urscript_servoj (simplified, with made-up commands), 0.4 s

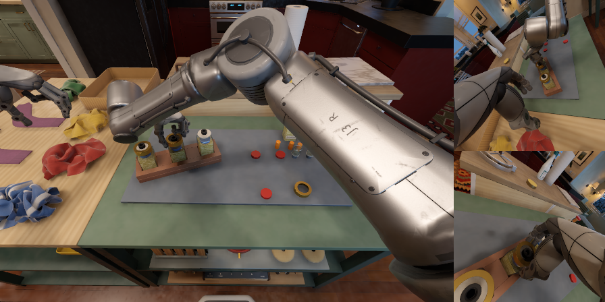R joints 112 -1 -106 73 90 -82 135, 633 192 151, -1 0 -100, 76 -65 0, 60, tips 12 12 134, 26 89 136, 7 88 135, -11 46 61. L joints 39 97 -22 102 124 -72 -38, 545 481 305, 0 0 -100, -54 84 0, 67, tips 12 -9 134, 25 -93 136, 7 -93 135, -11 -43 71. Torso joints 680. Base. Head 0 46. Camera 136 5 600, 69 0 -72, 0 -100 0
right: servoj([1.9561, -0.0238, -1.8552, 1.2704, 1.5635, -1.4358, 2.3517])
right: rq_move(108)
right: set_thumb([0.012, 0.012, 0.134])
right: set_index([0.026, 0.089, 0.136])
right: set_middle([0.007, 0.088, 0.135])
right: set_ring([-0.011, 0.046, 0.061])
left: servoj([0.6751, 1.6860, -0.3915, 1.7794, 2.1602, -1.2608, -0.6592])
left: rq_move(89)
left: set_thumb([0.012, -0.009, 0.134])
left: set_index([0.025, -0.093, 0.136])
left: set_middle([0.007, -0.093, 0.135])
left: set_ring([-0.011, -0.043, 0.071])
set_torso([0.680])
set_base([0.000, 0.000, 0.0000])
set_head([0.0013, 0.7987])

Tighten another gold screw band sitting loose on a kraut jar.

right: servoj([1.9582, -0.0206, -1.8542, 1.2767, 1.5647, -1.4364, 2.3538])
right: rq_move(87)
right: set_thumb([0.012, 0.009, 0.134])
right: set_index([0.025, 0.093, 0.136])
right: set_middle([0.007, 0.093, 0.135])
right: set_ring([-0.011, 0.043, 0.071])
left: rq_move(88)
left: set_index([0.025, -0.094, 0.135])
left: set_middle([0.006, -0.093, 0.135])
left: set_ring([-0.011, -0.044, 0.071])
set_base([0.000, 0.000, -0.0005])
